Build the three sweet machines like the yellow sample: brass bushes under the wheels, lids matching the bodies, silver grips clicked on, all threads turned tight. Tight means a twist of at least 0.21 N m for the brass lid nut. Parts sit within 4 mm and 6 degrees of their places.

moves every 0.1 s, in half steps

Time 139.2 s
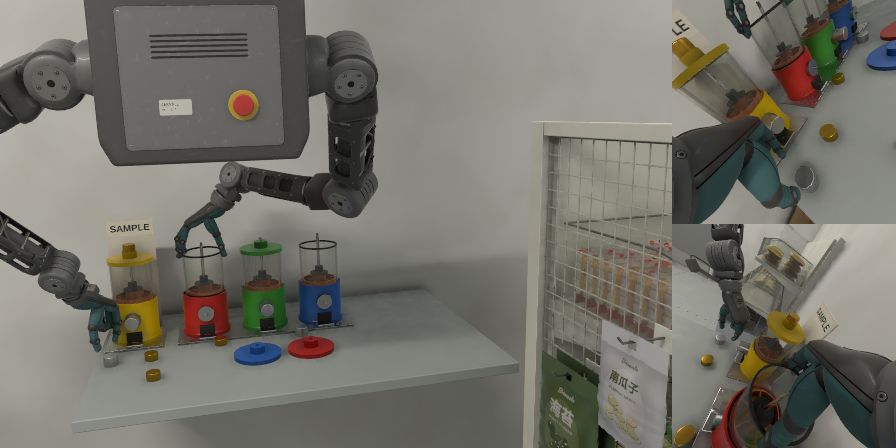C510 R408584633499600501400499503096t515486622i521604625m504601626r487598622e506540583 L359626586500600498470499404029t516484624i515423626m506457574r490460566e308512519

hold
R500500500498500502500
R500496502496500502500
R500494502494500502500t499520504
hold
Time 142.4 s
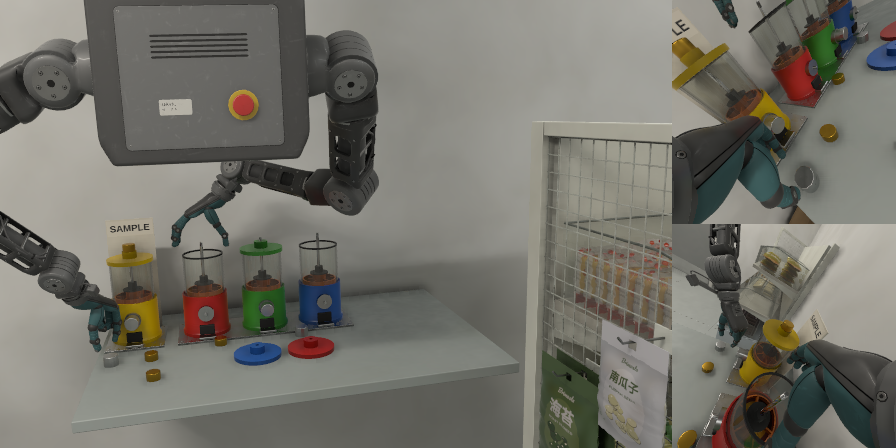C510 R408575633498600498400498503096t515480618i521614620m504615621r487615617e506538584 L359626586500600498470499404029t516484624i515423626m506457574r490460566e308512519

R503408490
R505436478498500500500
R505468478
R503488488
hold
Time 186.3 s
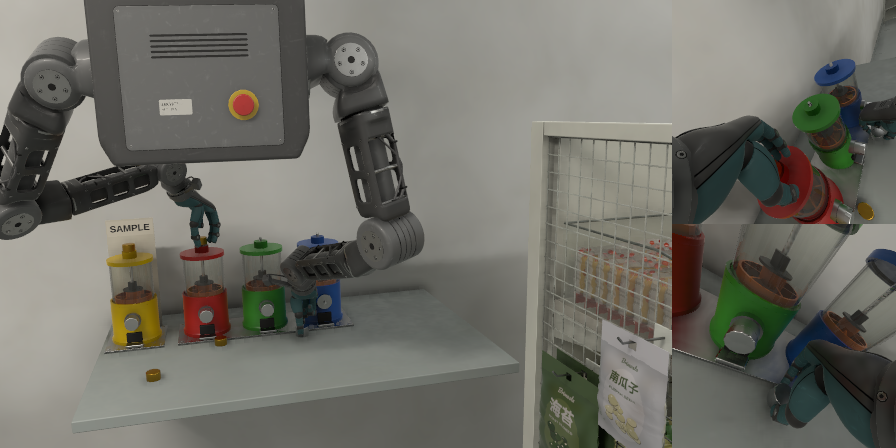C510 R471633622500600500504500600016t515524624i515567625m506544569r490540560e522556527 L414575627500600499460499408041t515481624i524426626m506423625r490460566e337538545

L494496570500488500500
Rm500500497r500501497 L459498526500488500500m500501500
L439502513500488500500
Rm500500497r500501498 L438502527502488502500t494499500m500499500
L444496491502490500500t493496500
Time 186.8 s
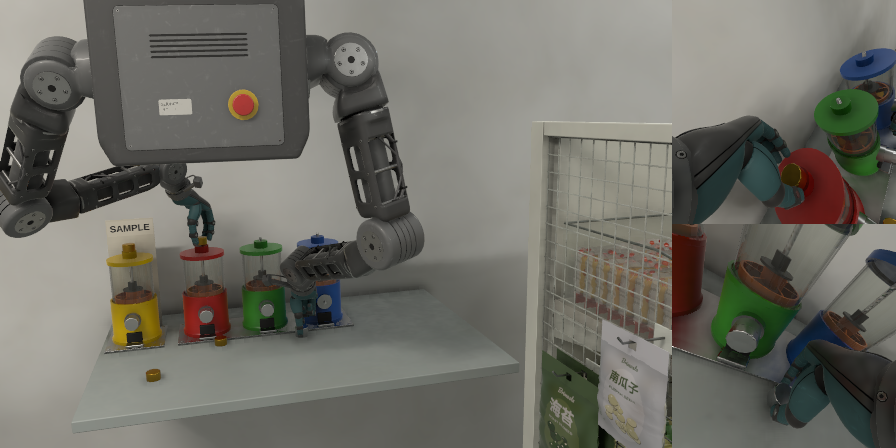C510 R471633622500600500504500600016t515524624i515567625m506544565r490542557e522556527 L407575638500600499470499405046t517487625i524426625m506426625r490460566e338537548

L455498437502490500500t495492499
Rm500501499r500501500 L500502434500488500500t499497500
L551502475500488500500t501500500
L585498489498488500500t502501500e553528525
L588500475498490498500
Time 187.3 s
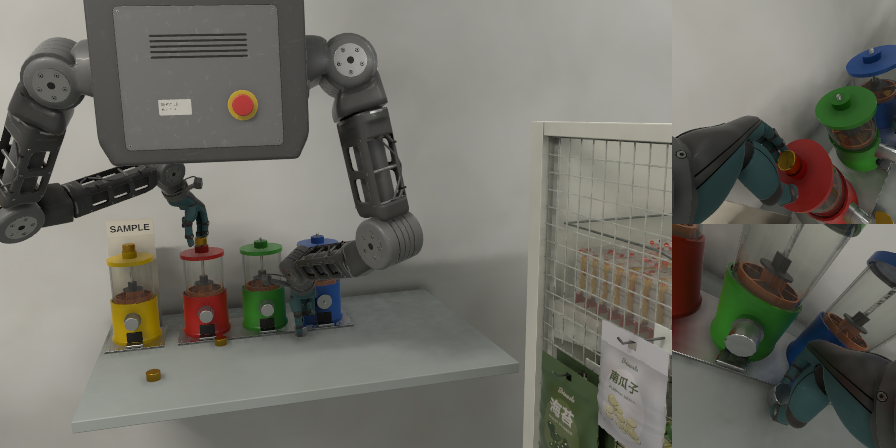C510 R471633623500600501504499600016t515524624i515567625m506545563r490543556e522556527 L409575630500600500480500402043t514481624i523422626m506422626r490460566e338540543

L551502515498490500500i501505500
L516502571500490500500i500501500m501508499
L478498567502490500500
L453498515500490500500m500501500
L438502499500488500500
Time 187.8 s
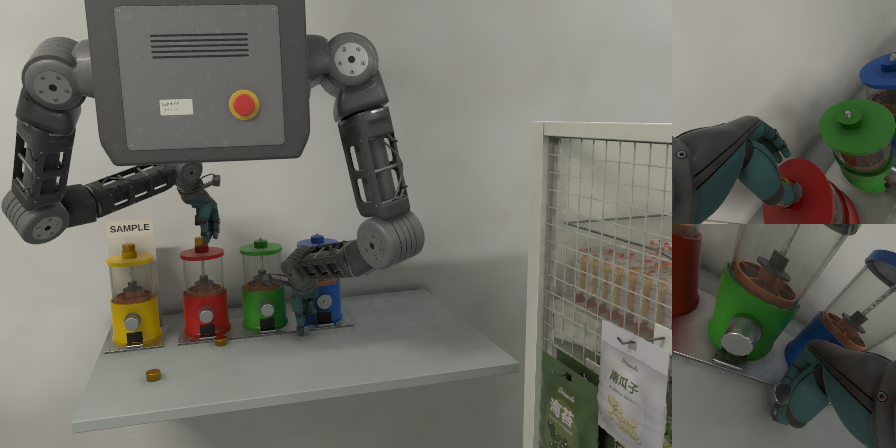C510 R472633623500600501504499600016t515524624i515567625m506545563r490543556e522556527 L412575637501600499489499401041t521482624i524426626m507426625r490460566e345542548

L435500512500488502500t493499500
L449498477502488500500t493495500
L474498426500488500500t495492499e459500444
L516504435500488500500t500497500
L555500491500488500500t501500500
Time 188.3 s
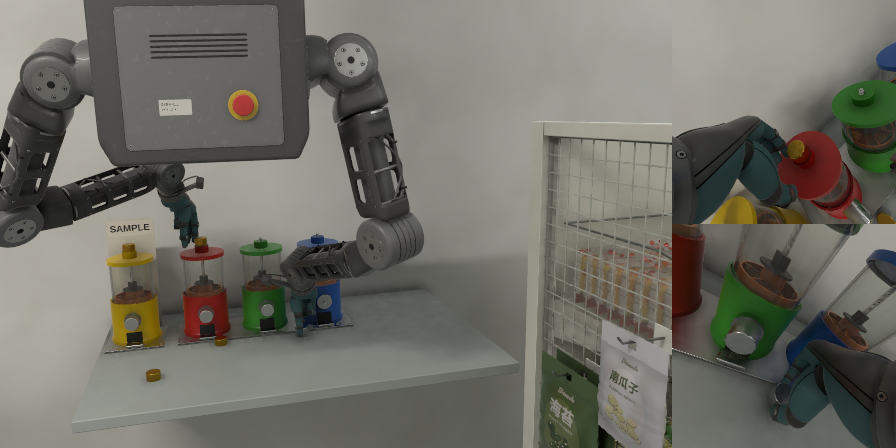C510 R471633622500600500504500600016t515524624i515567625m506545563r490543556e522556527 L402575629500600499499499400039t513480624i524425626m506426625r490460566e338541540

L584498509500490500500t502501500
L590500495498492498500
L547502527498490500500i501505499
L498502572500490500500i500501500m501508498
L463498558502488500500m500503499
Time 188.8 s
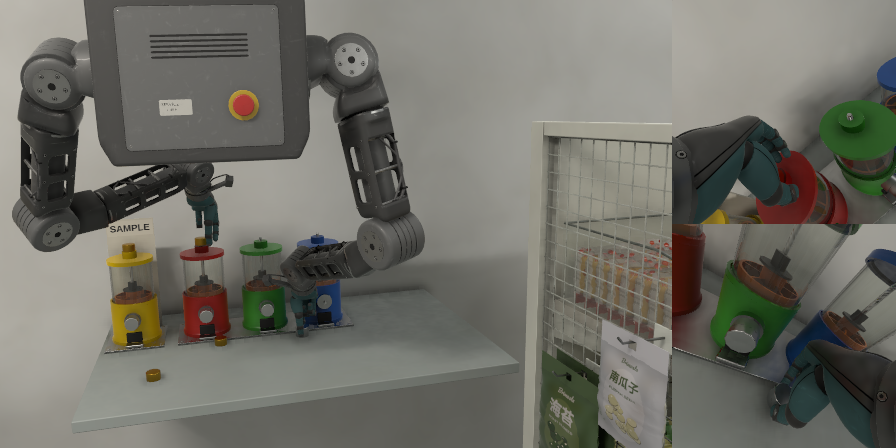C510 R471633622500600500504500600016t515524624i515567625m506545563r490543556e522556527 L415575636500600499510499401039t515481624i524427625m506426625r490460566e352545549

L450498503500490500500m500501500
L443502485500488500500m500499501e463494478
L436502496500488502500t494498500
L456498468502488502500t493496500m500499500
L492498423500490500500t495492500
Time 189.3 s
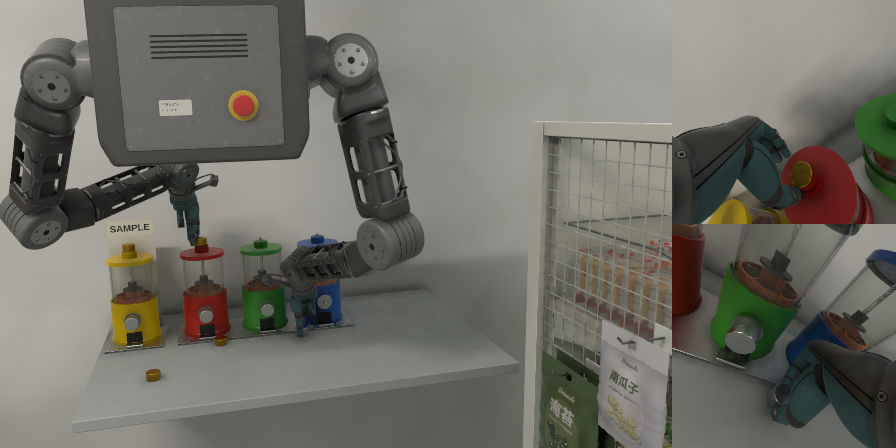C510 R471633623500600501504499600016t515524624i515567625m506545563r490543556e522556527 L402575635500600500520500402042t514482625i524426626m507425626r490460566e346544545

L531502442498490500500t500498500
L556500503500488500500
L579498526500488500500
L587500515500490498500t501501500
L538502536500492500500i501505499e544496540
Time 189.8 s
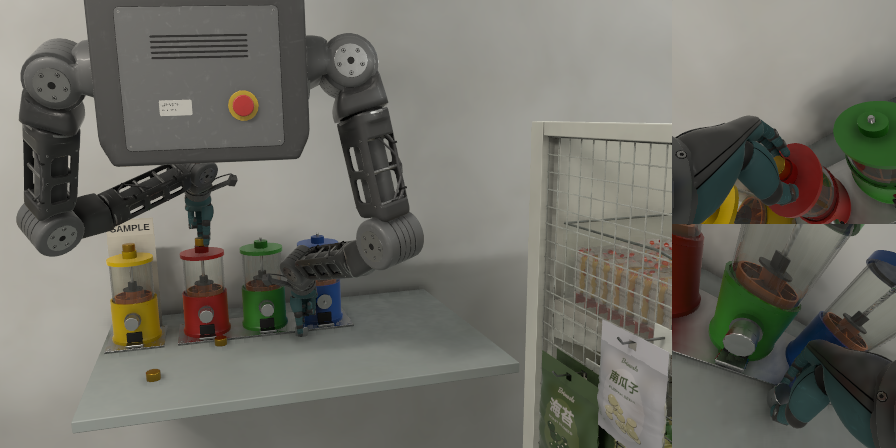C510 R471633623500600501504499600016t515524624i515567625m506545563r490543556e522556527 L415575631500600500530500405044t514480625i524425626m506419626r490460566e356548546

L480502569500490500500i500501500m500508499e516484543
L449498547500488500500
L450498493500488500500i500499500m500501500
L448502471500490500500
L439502487500488500500t494498499
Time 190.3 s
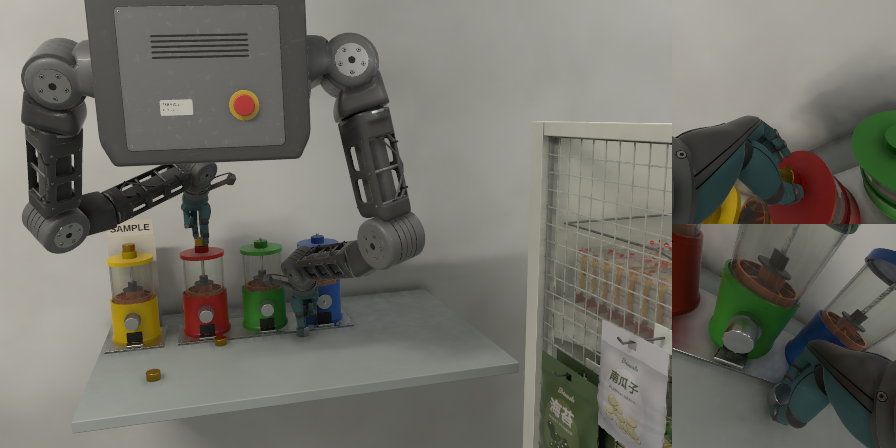C510 R472633622500600500504500600016t515524624i515567625m506545563r490543556e522556527 L407576636501600499539499408044t519485625i524426625m506426625r490460566e355547548

L465498486500488500500t494495499
L504498468500490500500t496492499
L524500467500494500500t500497500
Lt501500500
L500498500
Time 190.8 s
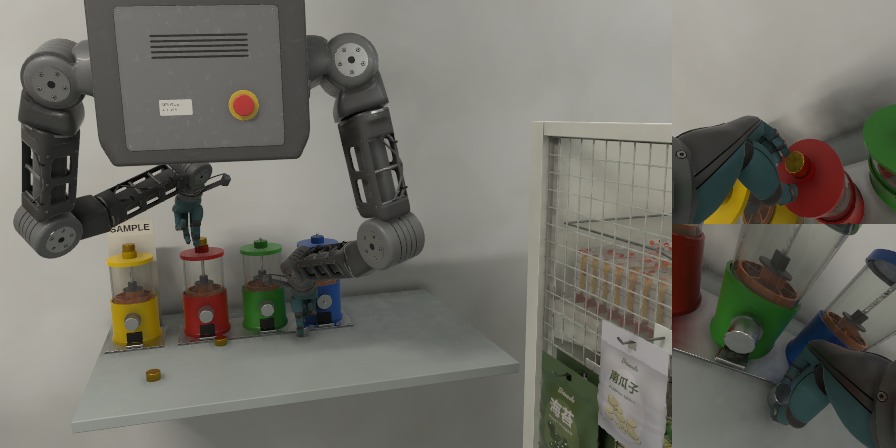C510 R471633622500600500504500600016t515524624i515567625m506545563r490543556e522556527 L405576631501600500546499411039t514480624i524426625m506426625r490460566e354548544

Lt501501500
hold
L501500484
L502500460
Rt501520495 L512502467e495502486
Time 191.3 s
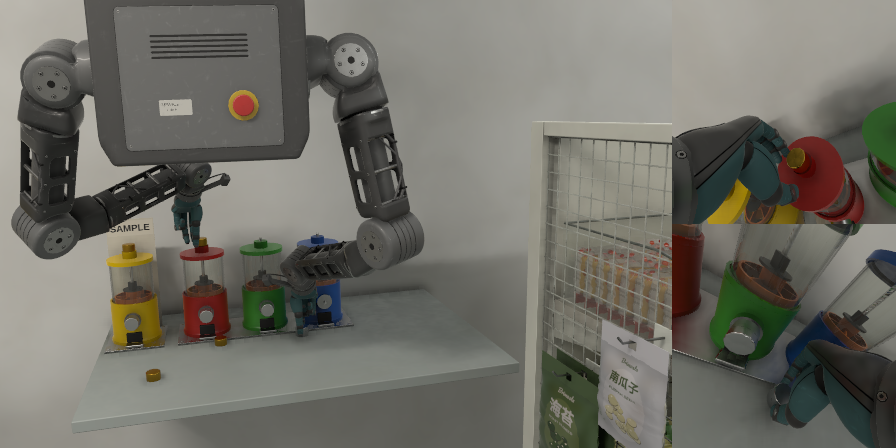C510 R471633623500600500504500600016t515524624i515567625m506545563r490543556e522556527 L405575629501600500546499411040t515480624i524426625m506426625r490460566e353549542

L531502512
L556498541i500502500
L582498533i501503500
L558500531i501506500
L501500558i500502500
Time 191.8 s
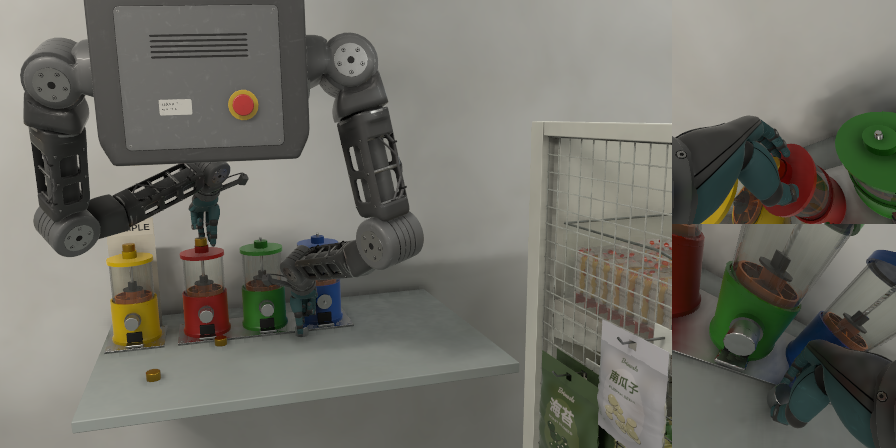C510 R471633623500600500504500600016t515524624i515567625m506545563r490543556e522556527 L416576632501600499546499411042t515480624i524426625m506421626r490460566e363549549

L453498557m500507498
L445498511i500499500m500501500e462494492
L454502471e454500471
L443504475
L450500471t493497500
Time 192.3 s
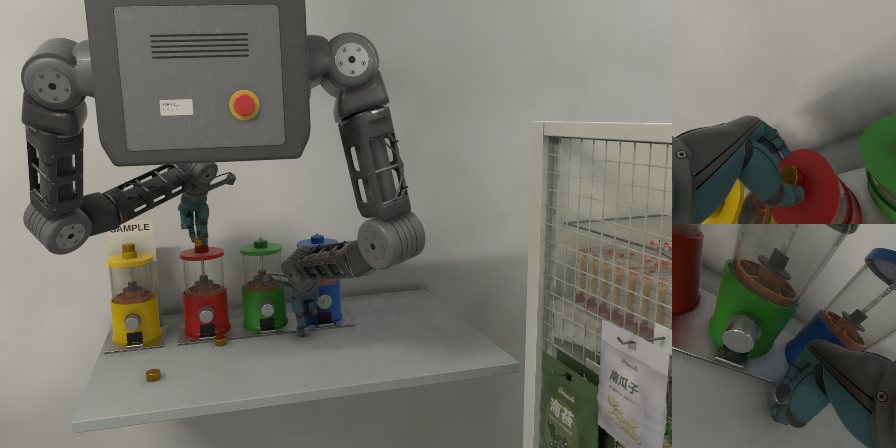C510 R472633622500600500504500600016t515524624i515567625m506545563r490543556e522556527 L406576635501600499546499411046t519487625i524426626m506426625r490460566e355547548

L488498435t493492499
L532500434t498495500
L551504487t501499500
L558498535
L580498534
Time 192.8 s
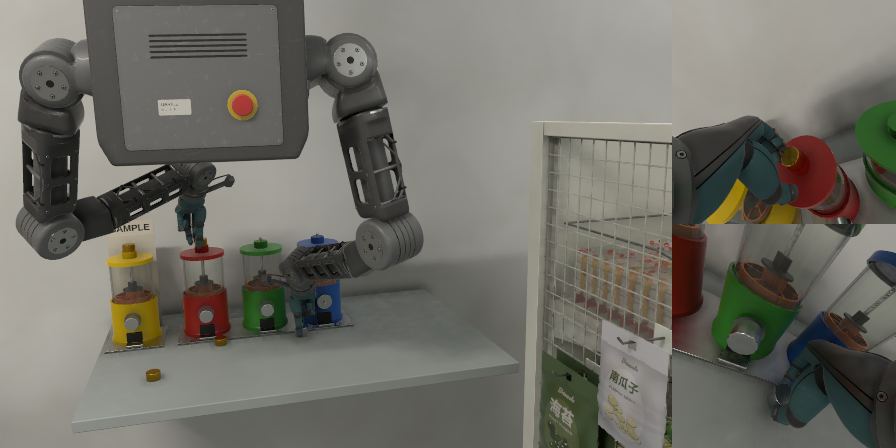C510 R470633623500600501504500600016t515524624i515567625m506545563r490543556e522556527 L409576630500600500546500411042t514480624i523421626m506426626r490460566e357549545

L558500531t501501500i501506499e544494540
L501500558e512482543
L451500557i500501500m500507498
L445498511i500499500m500501499
L456502470
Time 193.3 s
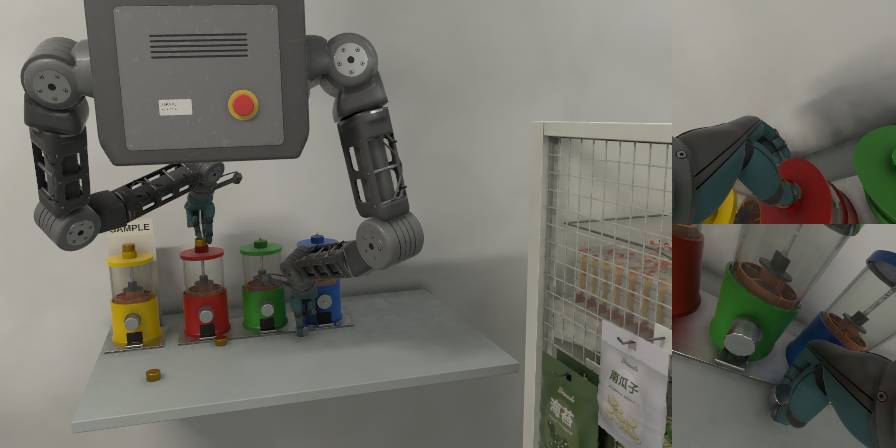C510 R471633623500600501504499600016t515524624i515567625m506545563r490543556e522556527 L410575639501600500546499411040t520482625i524426625m506427625r490460566e360547551

L443502477t495499499
L450500471t493497499
L488498435t493493499
L532500434
L551502487t500499500
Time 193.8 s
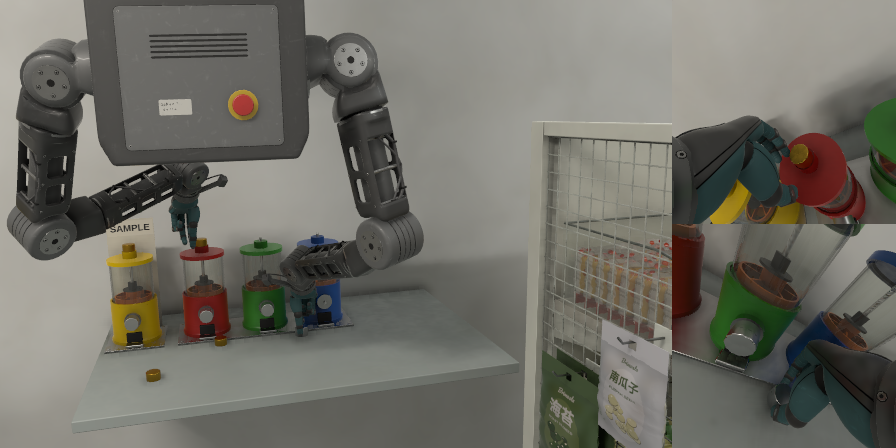C510 R471633622500600500504500600016t514524624i515567625m506545563r490543556e522556527 L405576626501600499546499411040t513480624i524425625m506426625r490460566e353549541

L560498537t502500500e548498547
L582498535i501504500
L558500531
L501500558
L451500557m500506499
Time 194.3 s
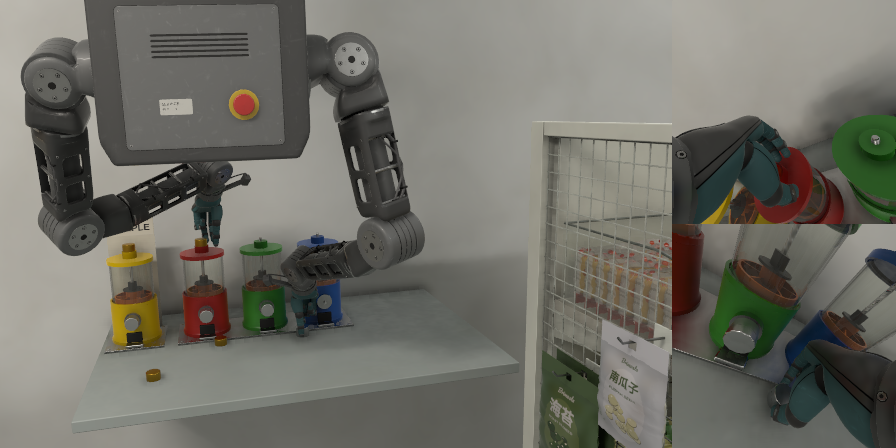C510 R472633622500600500504500600016t514524624i515567625m506545563r490543556e522556527 L416576636501600499546499411040t515480624i524426625m506425625r490460566e363548550

L445498511i500499500m500501500
L454502471
L443502477t495499500
L450500471t492497500e456498470
L488496435t493493500e468506456
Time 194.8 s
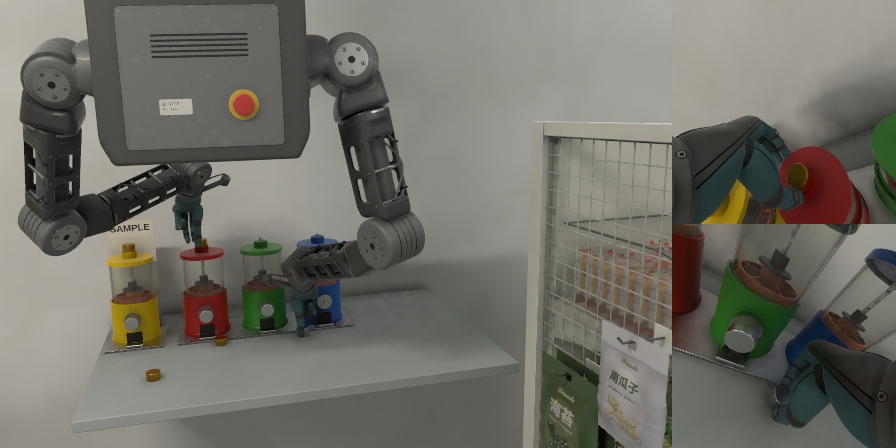C510 R471633622500600500504500600016t514524624i515567625m506545563r490543556e522556527 L402576635501600500546499411044t515485624i524425625m506426625r490460566e354547546

L532502432t498495500e496512468
L551504487t501499500
L558500535
L582498535i502503500
Rt503521494 L567500520t501501500i501506500
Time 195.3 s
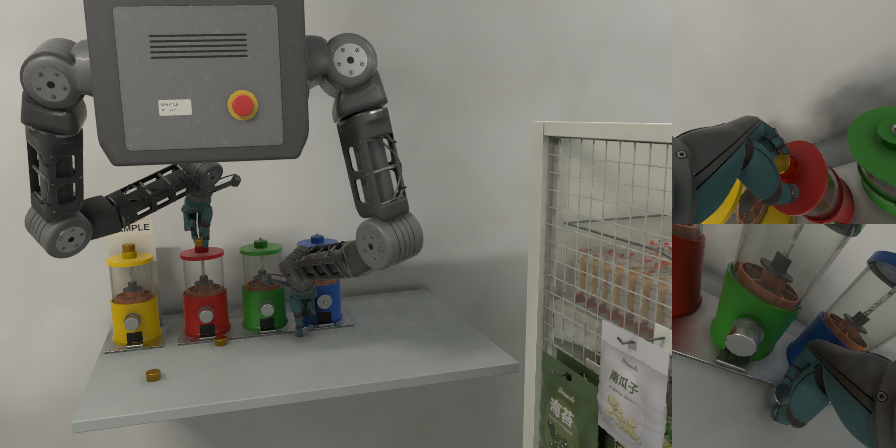C510 R471633623500600501504499600016t514524624i515567625m506545563r490543556e522556527 L412576631500600500547500412044t514480624i524424625m505419626r490460566e360549547

L523500527
L473500527500496500500i500501500m500508499
L448496507500488500500m500502500
L457498486500482500500t500495500i500506500m500505500
L479500487500480500500
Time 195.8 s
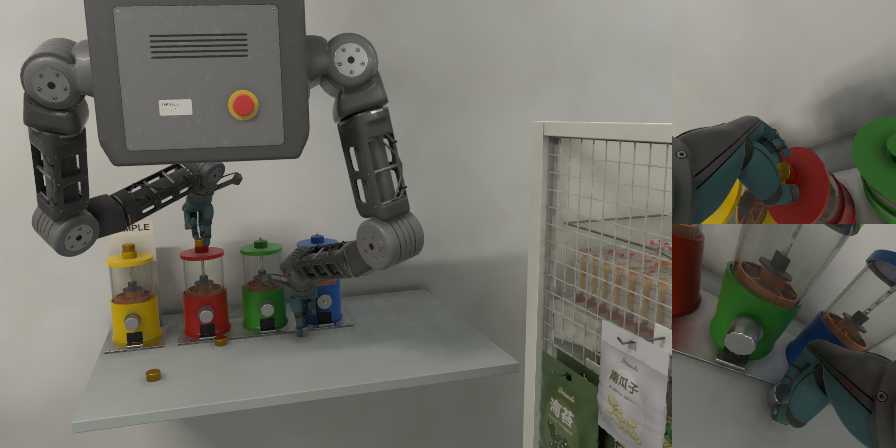C510 R471633622500600500504500600016t515524624i515567625m506545563r490543556e522556527 L410576634501600499552499415038t515480624i524427626m506427625r490460566e361549548

L494500498500484500500t500495500i500506500m500505500
Lt500495500i500506500m500505500
Lt500496500i500506500
Lt500501500i500501500m500505500
Lt500493498i499504498m500503499
Lt502479494i498510497m500508497r500499498
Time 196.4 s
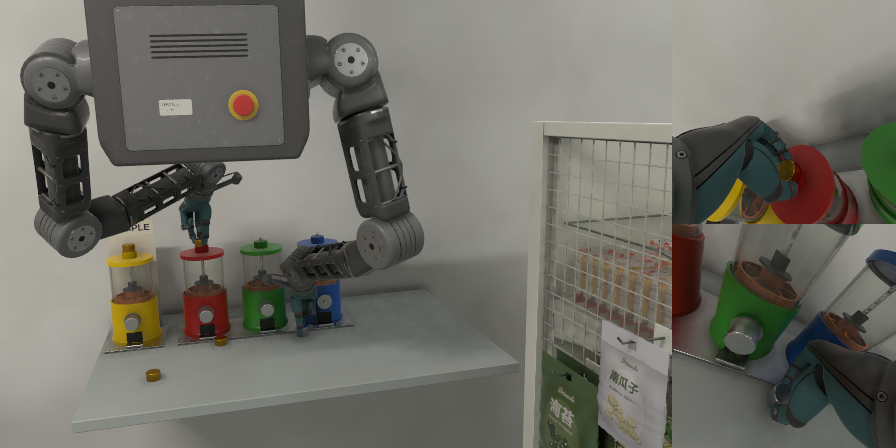C510 R471633623500600500504500600016t515524624i515567625m506545563r490543556e522556527 L409576633501600499558499418027t515476625i524434626m506434626r490460566e362549548

L502500498500514500500t503469489i498516495m499512494r500500497e480494499
L500500500500540500500t503471490r500500497
L498498500500562500500t502471489i498517494m499514494r500500497
L500498500502570500500t501468488i497518494m500515494r500500497
L502498502502566500500t498468487i497519493m500513494
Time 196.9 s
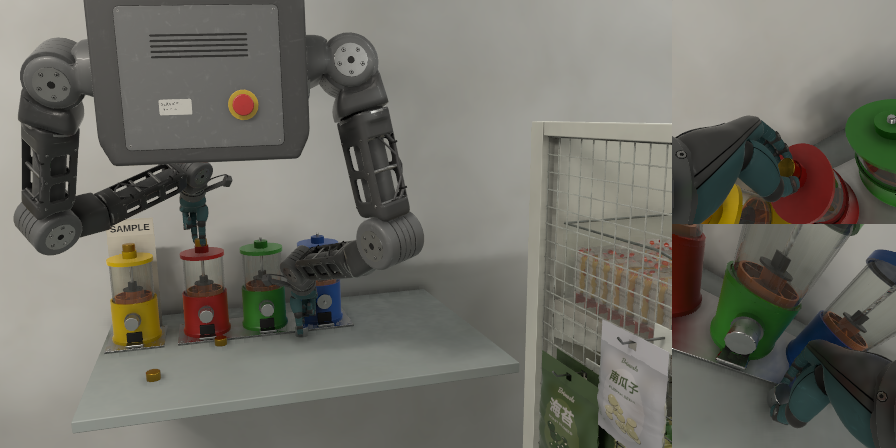C510 R471633622500600500504500600016t515524624i515567625m506545563r490543556e522556527 L408576633500600499526499403022t521473624i524434626m505437624r490459561e352546545

L504498500500554500500t496468487r500499497
L506496500500536498500t493468487i498520493m501510495
L506496500500518498500
Lt491469487r500499498
hold
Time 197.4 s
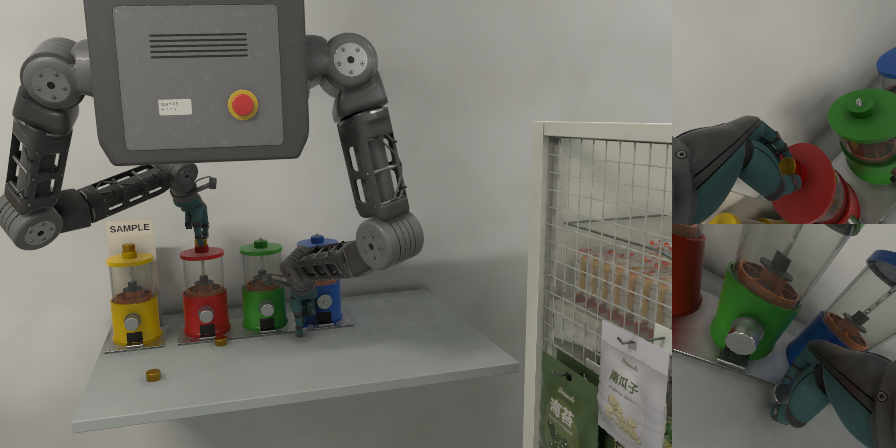C510 R471633622500600500504500600016t515524624i515567625m506545563r490543556e522556527 L408576633500600499500499400021t523472624i524434626m505438624r490458558e345544544

Lt490469487r500499498
L502500500500500500500
Lt489469487
hold
hold
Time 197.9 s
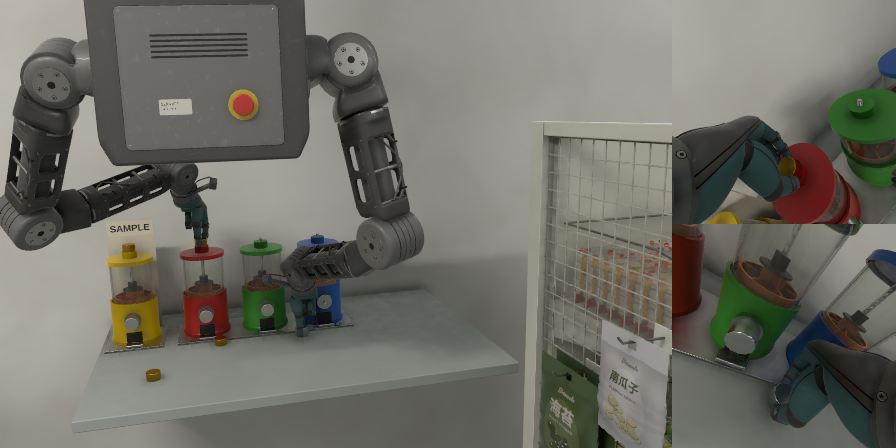C510 R471633622500600500504500600016t515524624i515567625m506545563r490543556e522556527 L408576633500600500501500400021t517472624i524434626m506438624r490457556e345544544

hold
L502500500500500500500
hold
hold
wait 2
L504498500498500500500t496482494i498511497m500505498
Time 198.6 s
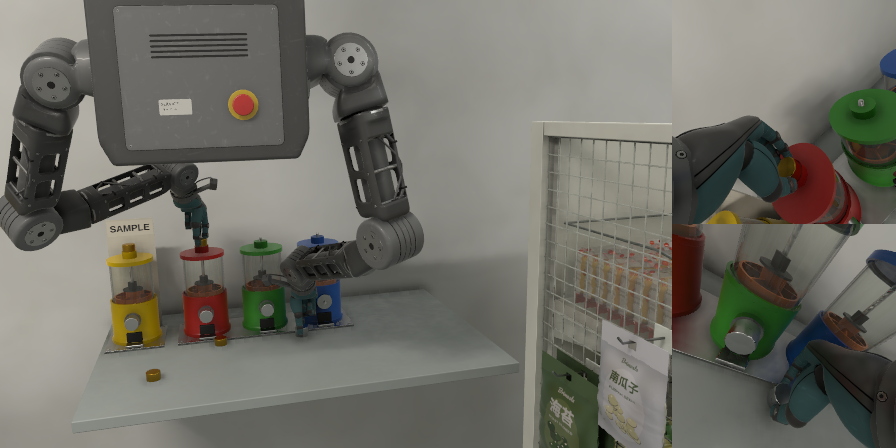C510 R471633622500600500504500600016t515524624i515567625m506545563r490543556e522556527 L408576633500600500502500400021t516472624i525434626m506438624r490457556e345544544

L508496500498494500500t500498500i500501500m500501500
L508496500498480500500t500502500i500498500m500498500
L506496500498464498500t500503500i500496500m500496500
L506498500500448498500t500508500i500491500m500491500r500501502
L502498500500438500500t500499500i499506500m501499501r500502510
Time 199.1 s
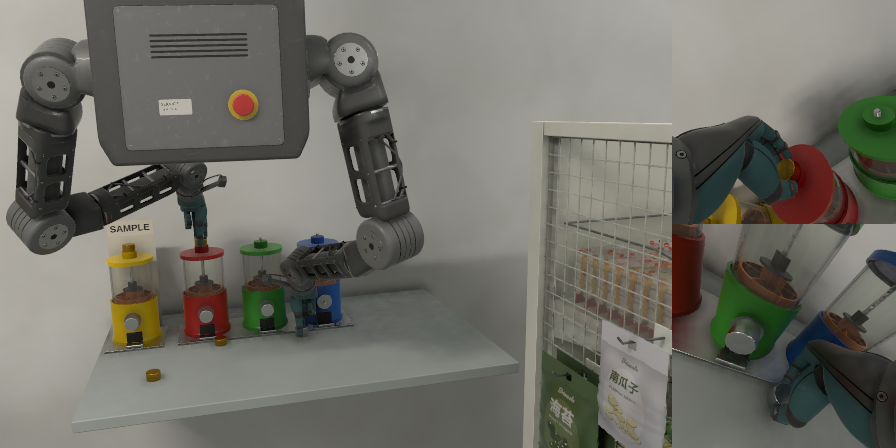C510 R471633622500600500504500600016t515524624i515567625m506545563r490543556e522556527 L409576633501600500525499403032t515477624i524429626m506432625r490458556e352547545

L500500500500438502500t500499500i499506500m501499501r500502510
L498500500500448502500t500498500i499508499m500499500
L500500500500468500500t500498500m500501499
Lt501487497i499508498m500507498r500500499
Lt502478494i498512497m500512497r500500497
